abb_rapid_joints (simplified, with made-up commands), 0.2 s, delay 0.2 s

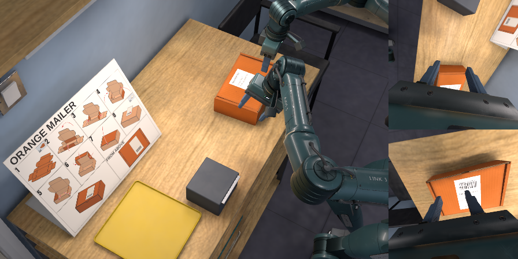R joints 95 38 -89 88 90 -93 56, 526 -192 140, 7 -2 -100, 11 99 -1, 53. L joints 103 24 -92 96 83 -84 -24, 520 55 182, 35 -3 -94, 93 -10 35, 60. Torso joints 362. Base. Camera 429 838 1143, 19 -56 -81, -95 -32 0
T_ROB_R: MoveAbsJ [95.2,38.2,-88.5,88.2,90.3,-93.1,56.3], v10, fine, tool0;
T_ROB_R: g_MoveTo 52.7;
T_ROB_L: MoveAbsJ [103.2,24.4,-92.2,95.9,83.2,-83.8,-23.7], v10, fine, tool0;
T_ROB_L: g_MoveTo 60.4;
Set_torso [362.0];
Set_base [0.0,0.0,0.0];

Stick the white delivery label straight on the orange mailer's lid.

T_ROB_R: MoveAbsJ [99.6,53.5,-87.9,100.3,87.7,-92.2,52.8], v400, fine, tool0;
T_ROB_R: g_MoveTo 60.0;
T_ROB_L: MoveAbsJ [103.2,24.3,-92.3,95.9,83.1,-83.9,-23.6], v10, fine, tool0;
Set_base [0.1,0.0,0.0];
